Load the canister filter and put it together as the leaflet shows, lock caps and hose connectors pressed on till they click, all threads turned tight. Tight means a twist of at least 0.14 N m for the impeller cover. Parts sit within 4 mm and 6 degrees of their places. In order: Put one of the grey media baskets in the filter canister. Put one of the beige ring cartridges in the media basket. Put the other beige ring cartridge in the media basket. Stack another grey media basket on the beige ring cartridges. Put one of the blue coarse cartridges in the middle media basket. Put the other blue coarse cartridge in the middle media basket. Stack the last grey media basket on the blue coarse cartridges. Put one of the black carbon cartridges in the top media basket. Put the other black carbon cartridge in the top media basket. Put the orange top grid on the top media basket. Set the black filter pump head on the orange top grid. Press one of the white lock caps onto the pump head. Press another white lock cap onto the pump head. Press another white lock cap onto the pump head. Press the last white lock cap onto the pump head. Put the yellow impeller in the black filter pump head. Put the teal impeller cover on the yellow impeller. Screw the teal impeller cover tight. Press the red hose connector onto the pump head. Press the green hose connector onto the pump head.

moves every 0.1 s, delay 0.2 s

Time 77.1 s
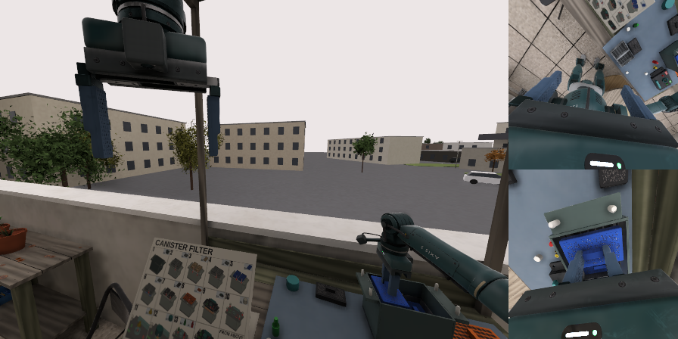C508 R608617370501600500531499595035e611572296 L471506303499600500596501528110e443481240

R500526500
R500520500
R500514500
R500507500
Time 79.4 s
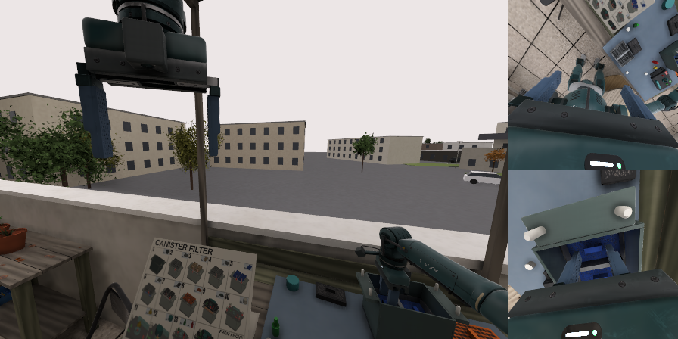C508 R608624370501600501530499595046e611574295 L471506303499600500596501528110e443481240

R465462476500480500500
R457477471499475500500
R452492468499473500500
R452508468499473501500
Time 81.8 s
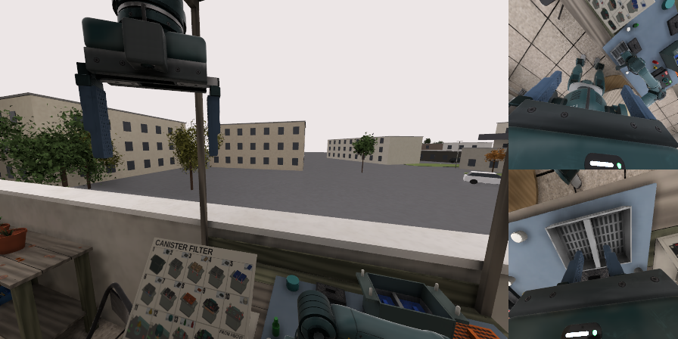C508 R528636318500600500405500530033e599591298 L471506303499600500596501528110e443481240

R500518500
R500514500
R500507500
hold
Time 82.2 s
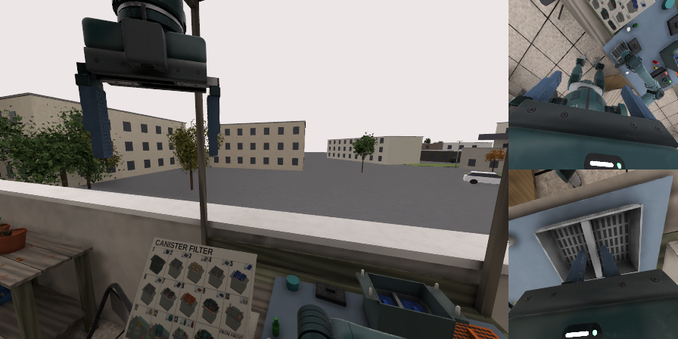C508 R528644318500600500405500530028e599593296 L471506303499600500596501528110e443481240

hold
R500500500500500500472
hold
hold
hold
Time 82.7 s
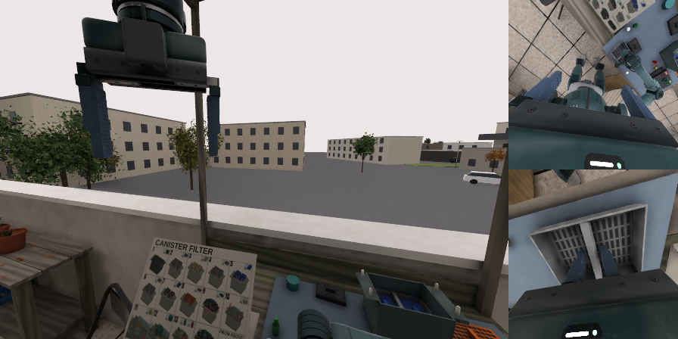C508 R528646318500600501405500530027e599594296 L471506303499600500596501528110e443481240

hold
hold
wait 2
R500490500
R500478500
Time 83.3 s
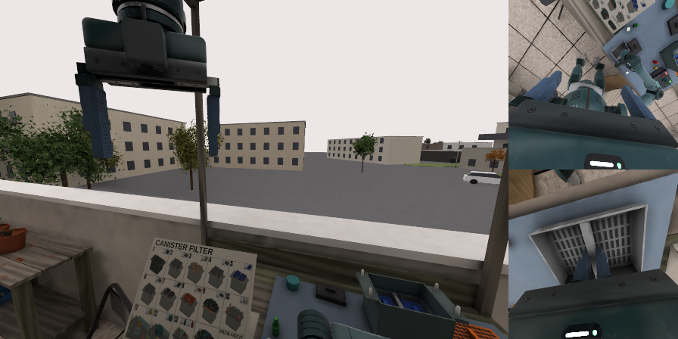C508 R528646318500600500405500530011e599594296 L471506303499600500596501528110e443481240

R500463500
R500451501
R500444500e499470519
R500441500e501456522
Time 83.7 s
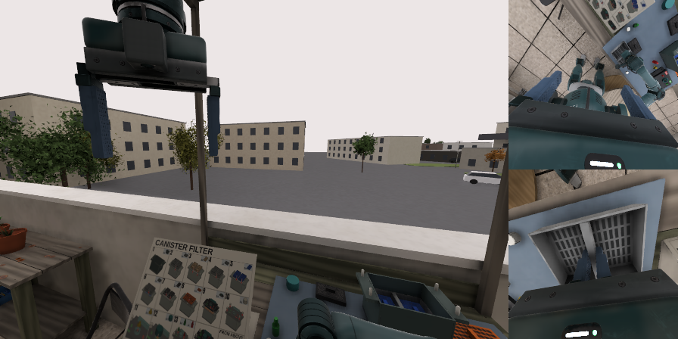C508 R528637318500600501405499530011e599591298 L471506303499600500596501528110e443481240

R502441501500502500500e504450518
R507443504499507500500e506450511
R520453511499521500500e515462497
R533466518500534500500
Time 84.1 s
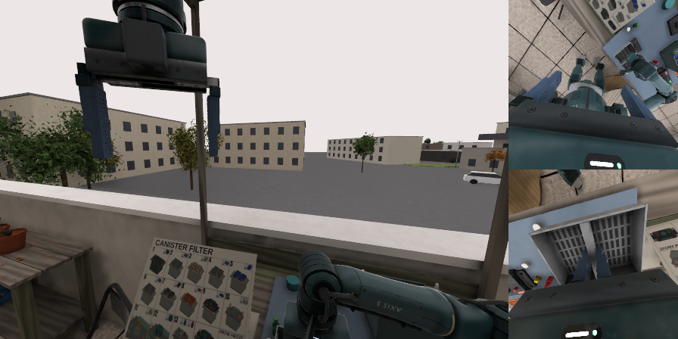C508 R528611319500600501405499531011e600574306 L471506303499600500596501528110e443481240

R540481522500540500500
R543493524500543500500
R543499525500544500500
R543500524500544499500
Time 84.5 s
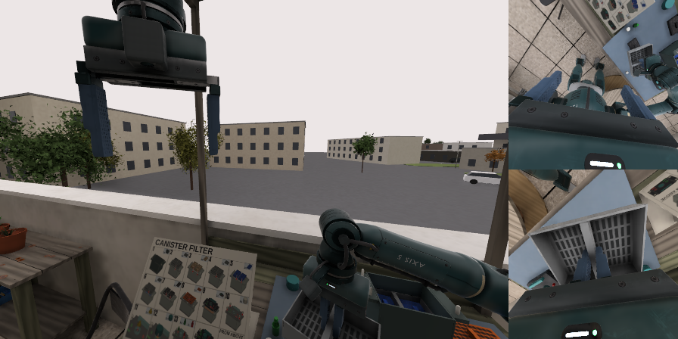C508 R541595326499600500428500570011e608562301 L471505303499600500596501528110e443482240

R543500524500544499500
R543500524501545500500
R544500524501545500500
R544500524500544499500
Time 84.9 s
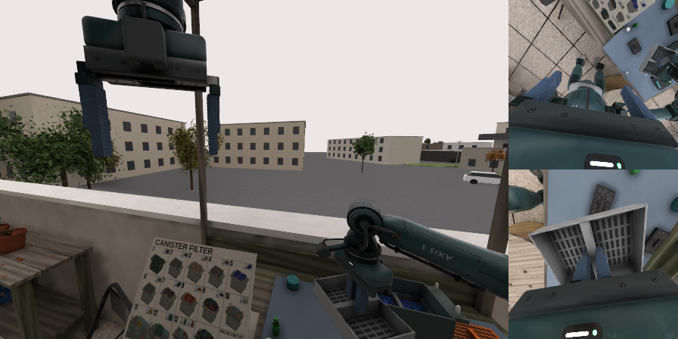C508 R560595336500600500489500599011e616559291 L471505303499600500596501528110e443482240

R543500524500544499500
R542500524500544499500
R543499524500544500500
R543499524501544500500
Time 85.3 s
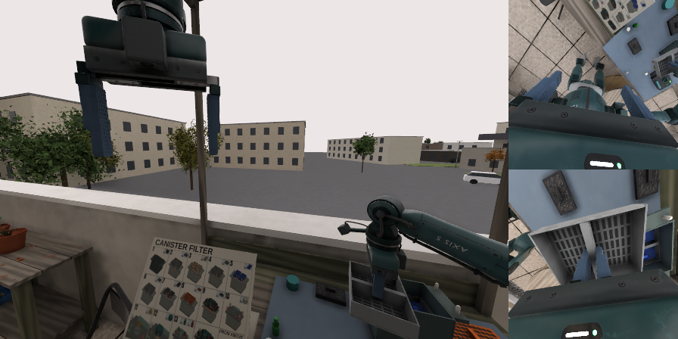C508 R580595347500600500555500583011e619558286 L471505303499600500596501528110e443482240

R543500524501544499500
R543501524500544499500e495498509
R541508524500543500500
R538516523501540499500
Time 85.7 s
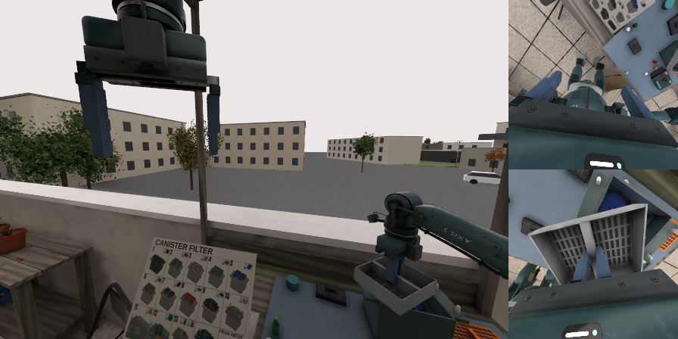C508 R600595357501600500596499529011e619558287 L471505303499600500596501528110e443481240

R526525516500527499500
R512527508500513499500
R503517503501504499500
R500505501
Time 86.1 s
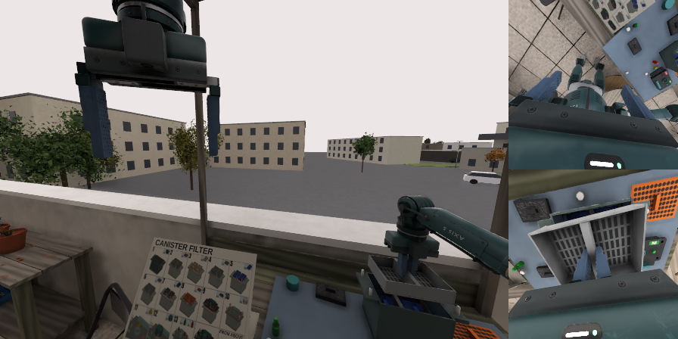C508 R616602366501600499596499473011e615559292 L471505303499600500596501528110e443481240

hold
hold
R499506500
R499512500
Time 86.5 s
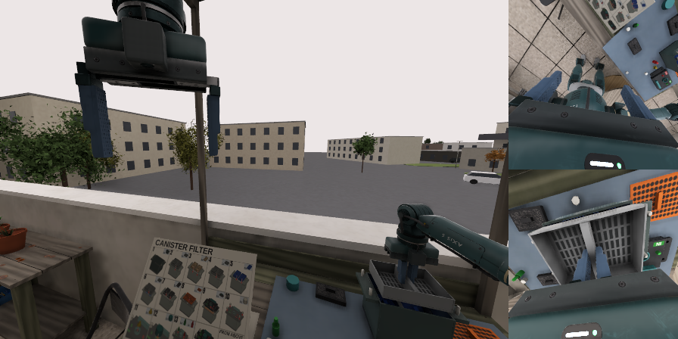C508 R617607367501600500595499469011e616560292 L471505303499600500596501528110e443481240

R499515499
R500515499
R500514500
R500514500
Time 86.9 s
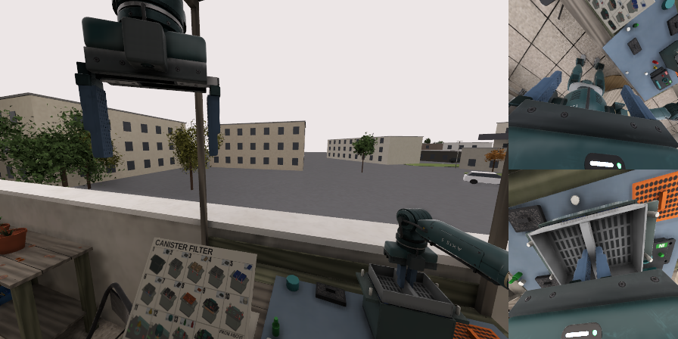C508 R617611366502600500595499470011e616561292 L471505303499600500596501528110e443481240

R500515500
R500516500
R500515500
R500512500
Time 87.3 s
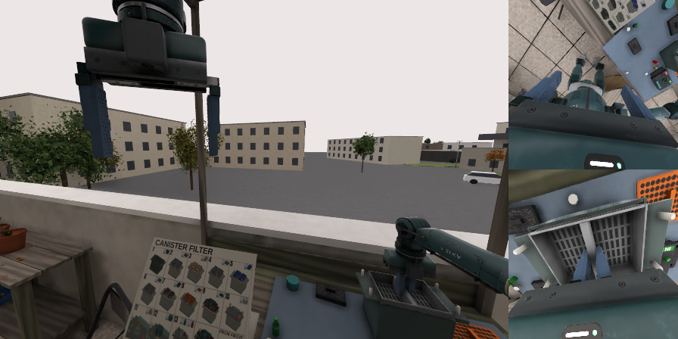C508 R617618366502600500595499470011e616563291 L471505303499600500596501528110e443481240

R500506500
hold
R499501500
hold
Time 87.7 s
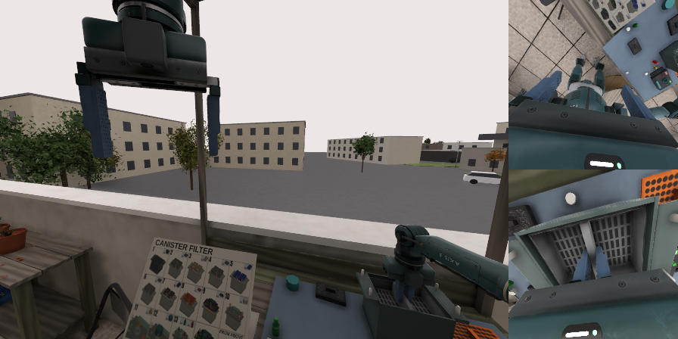C508 R617623366501600500595499470011e616564292 L471505303499600500596501528110e443481240

R500501500500500500511
hold
hold
R500500500
hold
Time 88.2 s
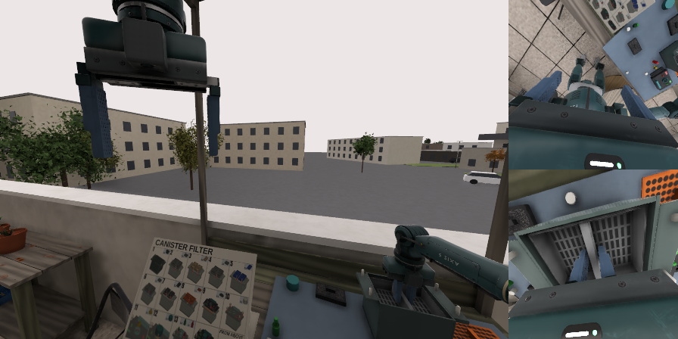C508 R617623366501600500595499470022e615564292 L471505303499600500596501528110e443481240

hold
R499484501500500500530
R496467503
R488458511502500500500
R478459520503499499500
R469467528503498499500
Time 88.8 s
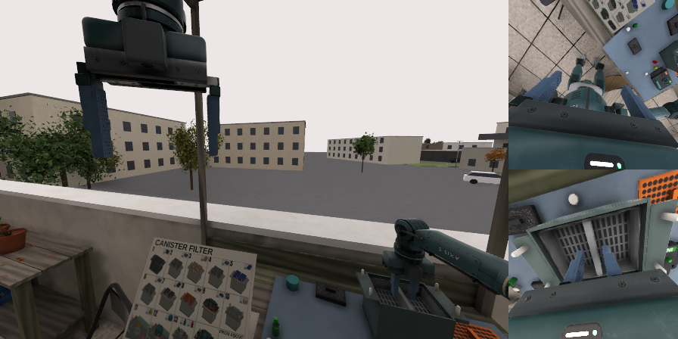C508 R616616367501600500595499470037e615563292 L471505303499600500596501528110e443481240

R463476533504497499500
R459484535505497498500
R459493536506498498500
R462508534505498499500
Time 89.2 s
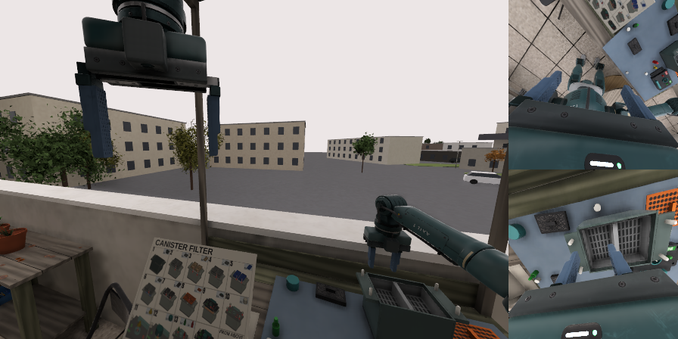C508 R604601379502600506596499472052e607561302 L471505303499600500596501528110e443481240

R467524529504498499500
R476539522504498499500
R483549515
R487553511502499500500
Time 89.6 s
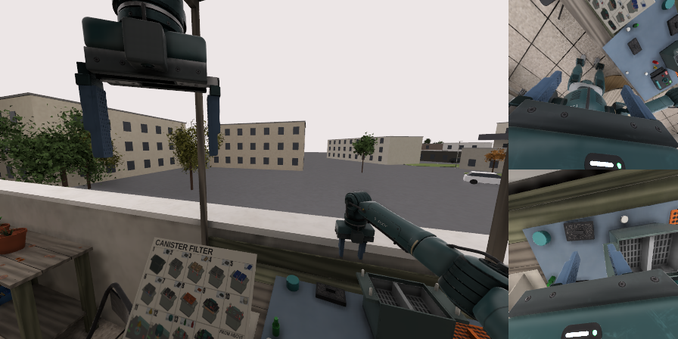C508 R587604394504599513597499475052e594562313 L471505303499600500596501528110e443481240

R488551511502499500500
R491542509502499500500
R493531506
R497516503
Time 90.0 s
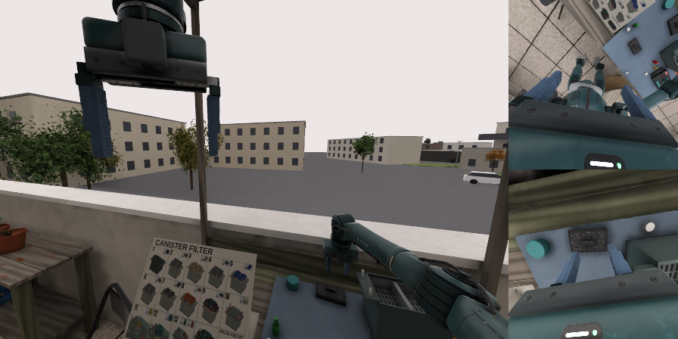C508 R580627399504599516597499477052e585570316 L471505303499600500596501528110e443481240

R499504501
hold
hold
R498513499500509500500
R496524499500516500500
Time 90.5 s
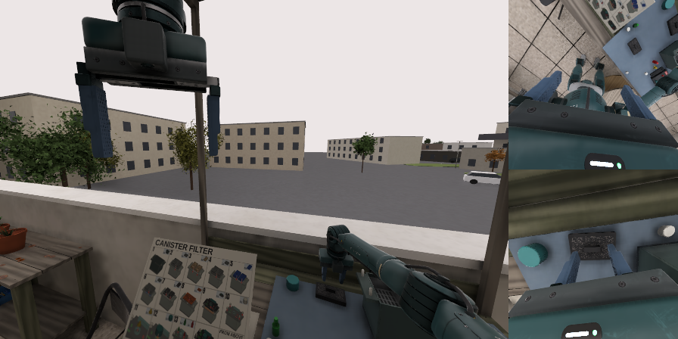C508 R579635401504598517598499478052e581573318 L471505303499600500596501528110e443481240

R496525500500511499500
R498518500
R500510499
hold
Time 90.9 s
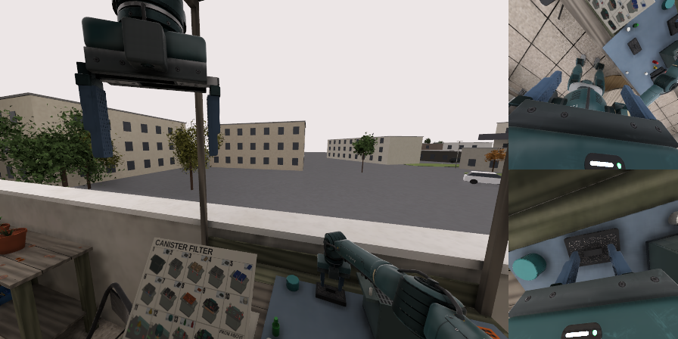C508 R577643401507598516593499464052e577576318 L471505303499600500596501528110e443481240

hold
hold
R500499501500500500494
hold
R500500500
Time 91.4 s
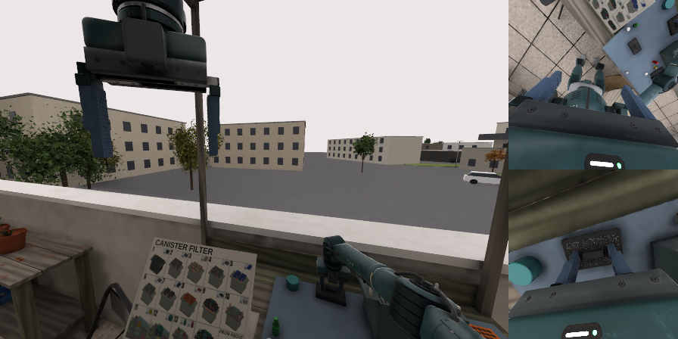C508 R577646400508598516593499463052e577577318 L471505303499600500596501528110e443481240

R500500500500500500494
hold
R500500500500500500494
hold
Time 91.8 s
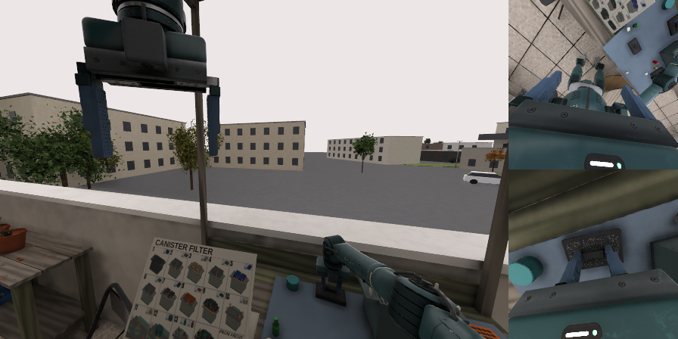C508 R578646401508598516593499463040e576577318 L471505303499600500596501528110e443481240

R500500500500500500494
hold
hold
hold
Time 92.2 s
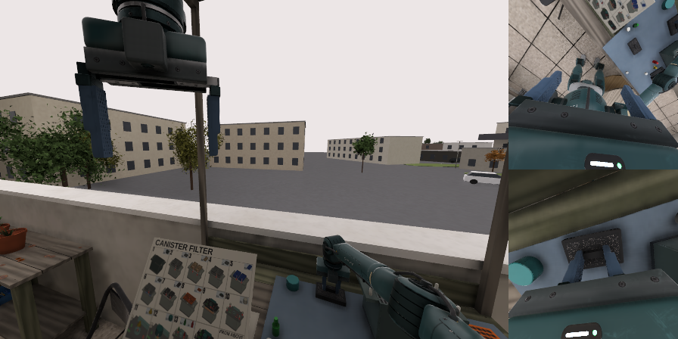C508 R577646401508598516593499463035e576577318 L471505303499600500596501528110e443481240

hold
R500484500
R500466500
R501453499
R500447499
R500445500
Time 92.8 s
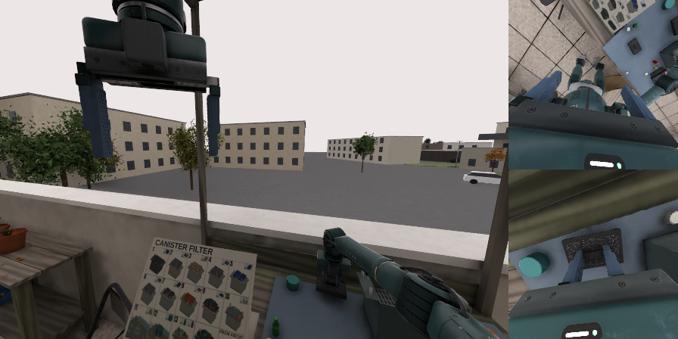C508 R577636401508598516593499463035e580574318 L471505303499600500596501528110e443481240

R500445500
R501444499500499500500
R505447495500495500500
R513458485500483500500
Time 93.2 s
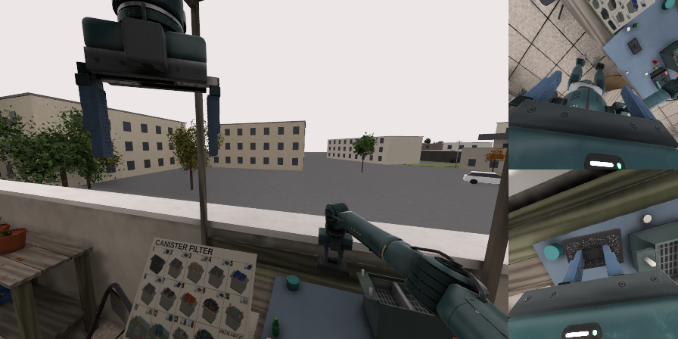C508 R577611401508598516593499463035e584565318 L471505303499600500596501528110e443481240

R522471474500472501500
R529487467500465501500
R530500464500462500500
R524506469499467500500
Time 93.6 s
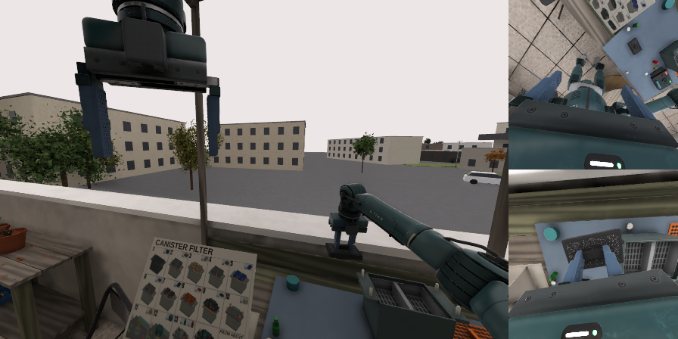C508 R584594393502598518600499493035e594558313 L471505303499600500596501528110e443481240

R517507478499476500500
R509505489500488500500
R503502497500496500500
hold
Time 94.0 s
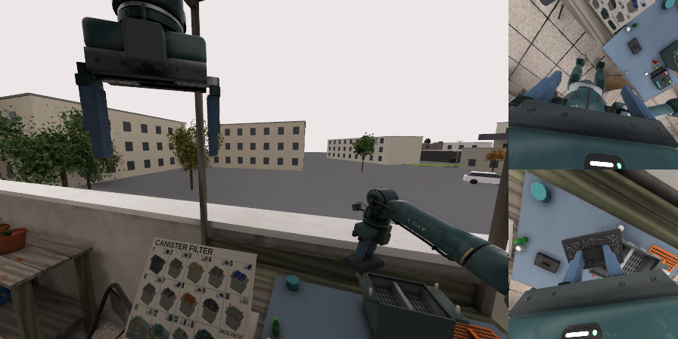C508 R594596381495598517593499536035e609560301 L471505303499600500596501528110e443481240

hold
hold
B497496500
B493488501
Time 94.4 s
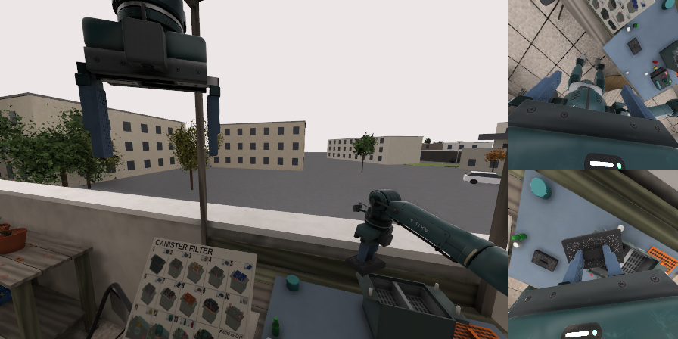C508 R594597380495598517593499537035e610560300 L471505303499600500596501528110e443481240

B488480502
B484475502
B481471502
B481470503
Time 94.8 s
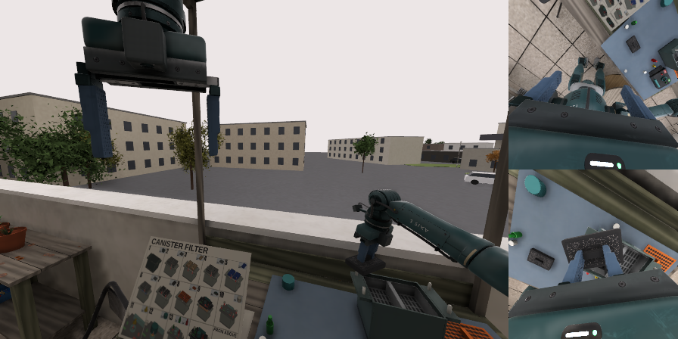C508 R594597380495598517593499537035e608560300 L471506303499600500596501528110e441481241

B482471503
B485475502
B489482501
B493489501
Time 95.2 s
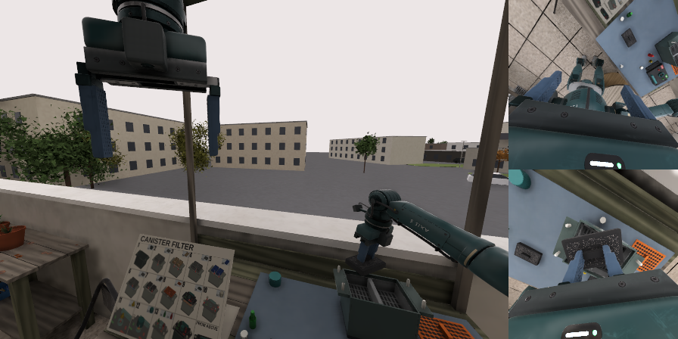C508 R594597380495598517593499537035e608560300 L471505303499600500596501528110e441481241

hold
hold
R499500500
hold
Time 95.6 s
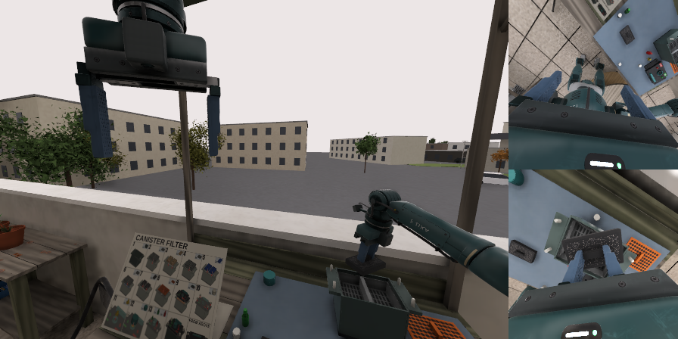C508 R594597380494598517593499537035e609560300 L471505303499600500596501528110e443481240

hold
hold
hold
R502502498500494500500
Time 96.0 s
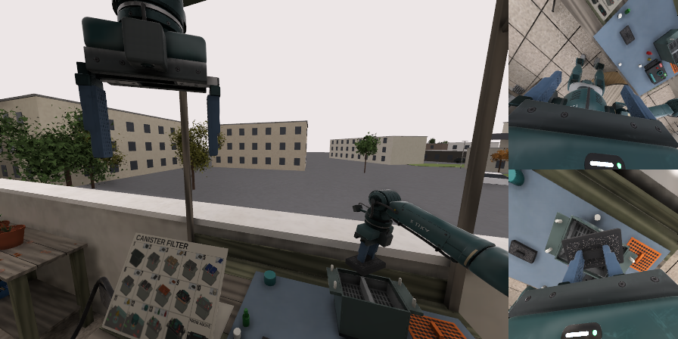C508 R594597380495598517593499537035e610560300 L471505303499600500596501528110e443481240

R504505495500487500500
R506507491500480500500
R508510489500474500500
R512513485500465500500
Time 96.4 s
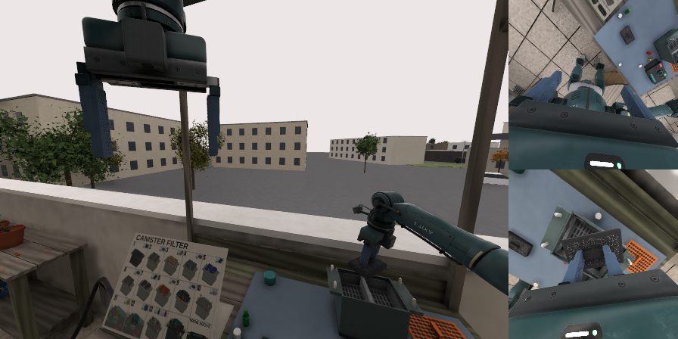C508 R595598379493599516587499550035e611560299 L471505303499600500596501528110e443481240

R513515483500460500500
R512514484500464500500
R509510488500472500500
R505505494500485500500
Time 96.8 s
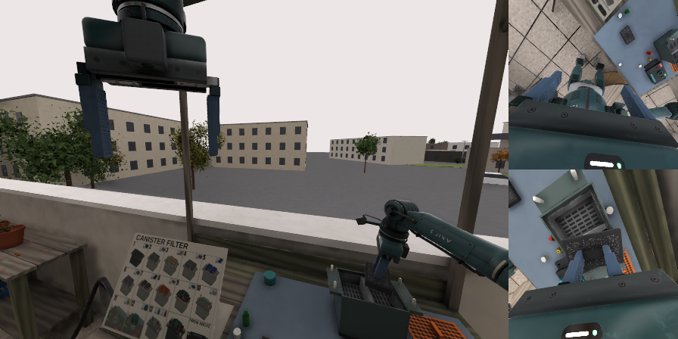C508 R600604372486599509550499587035e614561294 L471505303499600500596501528110e443481240

R502502498500495500500
hold
hold
R500505500
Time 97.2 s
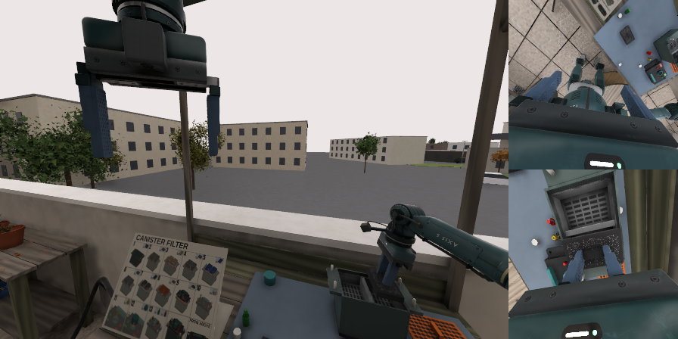C508 R602606370484599506531499595035e616561292 L471505303499600500596501528110e443481240

R500511500
R500517500
R500520500
R500521500
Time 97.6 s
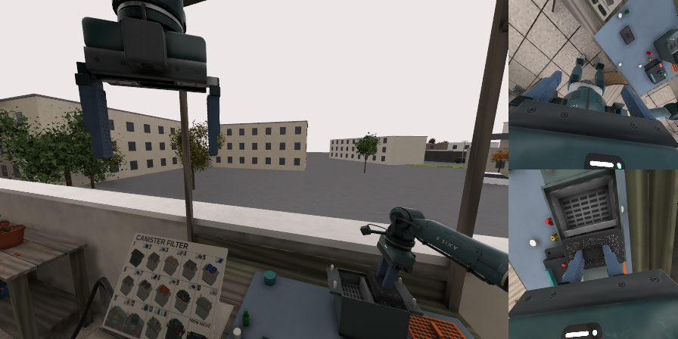C508 R602610370484599506531499595035e616562292 L471505303499600500596501528110e443481240

R500521500
R500517500
R500512500
R499506500
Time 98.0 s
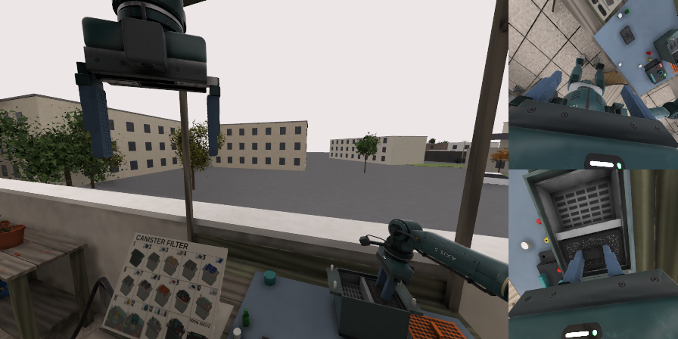C508 R602619369485599506531499595035e616564291 L471505303499600500596501528110e443481240

R499502499
hold
hold
R500501500500500500511
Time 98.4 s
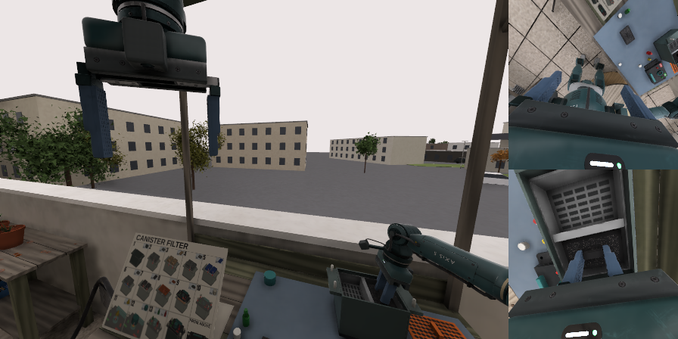C508 R602621369485599506531499595035e616565292 L471505303499600500596501528110e443481240

hold
hold
hold
hold
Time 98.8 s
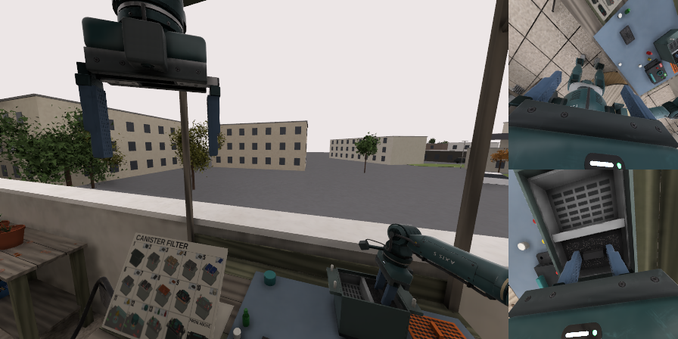C508 R602622369485599506531499595046e616565292 L471505303499600500596501528110e443481240

hold
R499482500
R495464499
R479461495500501498500
R462467490499501497500
R451477487498501497500
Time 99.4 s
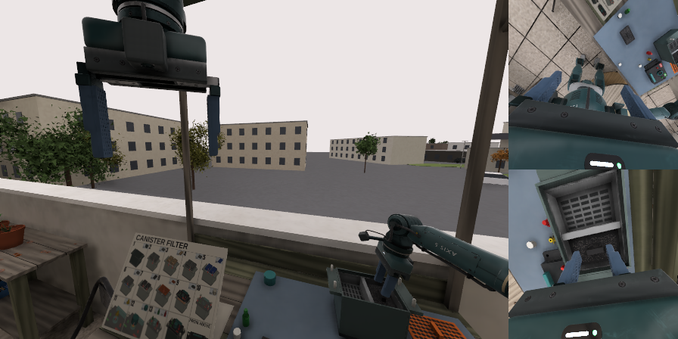C508 R600612369485599506532499595046e616563291 L471505303499600500596501528110e443481240

R445486486498501497500
R443491486499501498500
R443495486499501498500e488501515
R444506486498501497500
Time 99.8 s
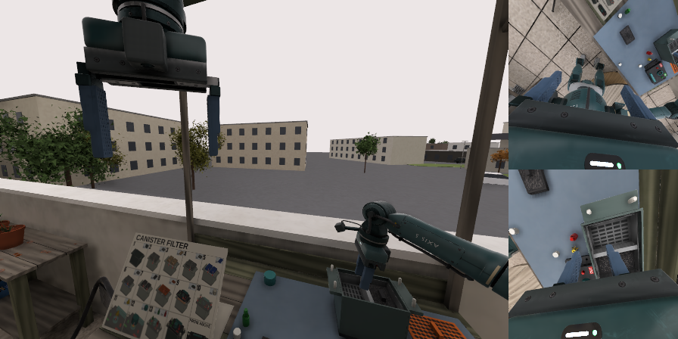C508 R577602364490599505533499594046e614562294 L471505303499600500596501528110e443481240

R446518486498501497500
R450529487499501498500
R453535488499501498500
R455537488499501498500
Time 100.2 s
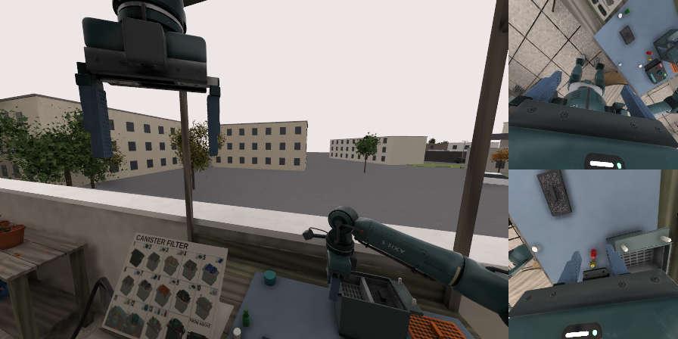C508 R553607358494600503535499594046e608564301 L471506303499600500596501528110e443481240

R455537488499501498500
R455537488499501498500
R456536489499501498500
R464530491499501498500
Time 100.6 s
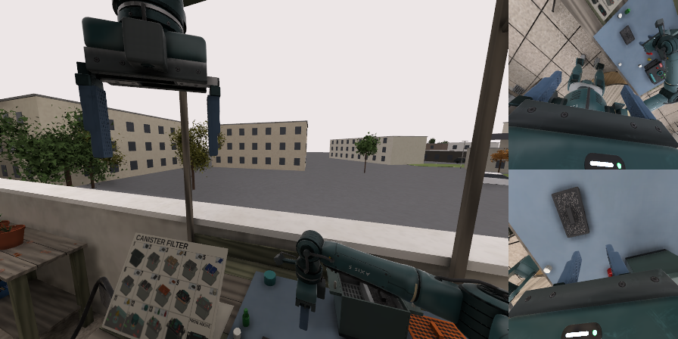C508 R532624352498600501536500593046e597572309 L471505303499600500596501528110e443481240

R473522494
R485512496
hold
hold
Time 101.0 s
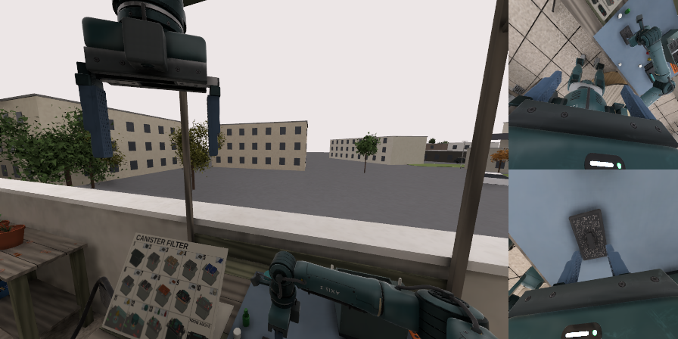C508 R518636349500600500537500593046e585580314 L471505303499600500596501528110e443481240

hold
R498511501500499500482
R495522502
R496524501
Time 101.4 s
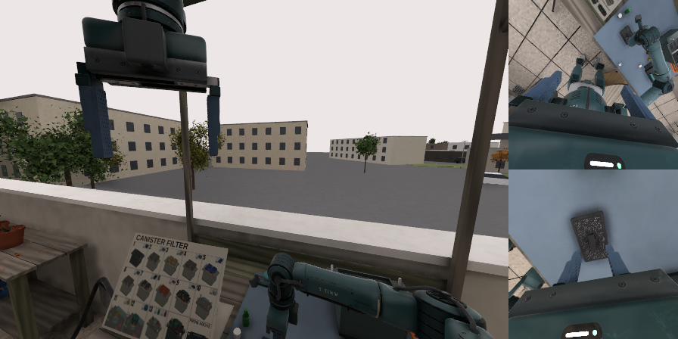C508 R517636349499600500537500593046e584580314 L471505303499600500596501528110e443481240

R499519501
R500511500
hold
hold
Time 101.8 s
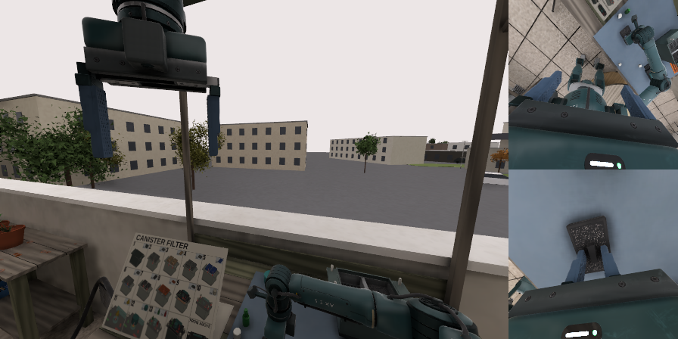C508 R516646349500600500536500593028e582584314 L471505303499600500596501528110e443481240

hold
R500500500500500500494
hold
hold
R500500500500500500494
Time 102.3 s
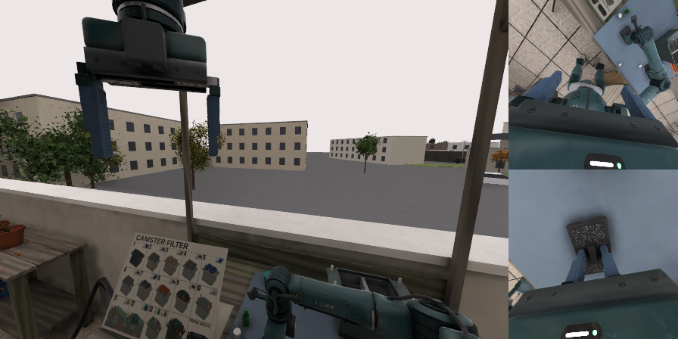C508 R516646349500600500536500593023e582584314 L471505303499600500596501528110e443481240

hold
R500500500500500500494
hold
R500500500500500500497
